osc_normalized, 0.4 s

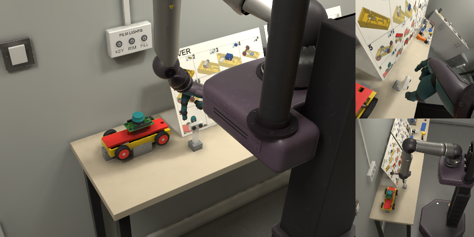R 433 -10 146, 0 0 -100, 0 -100 0, 46, tips 15 5 125, 15 88 125, 6 43 74, -10 40 66, -21 40 60. Base. Camera -474 589 884, 71 -41 -57, -51 -86 -1

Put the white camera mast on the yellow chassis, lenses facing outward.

[-0.001, -0.002, -0.215, 0.000, 0.000, 0.000, 0.06, 0.000, 0.000, 0.000, 0.000, 0.000, 0.000, 0.000, 0.000, 0.000, 0.000, 0.000, 0.000, 0.000, 0.000, 0.000, 0.000, 0.000, 0.000]
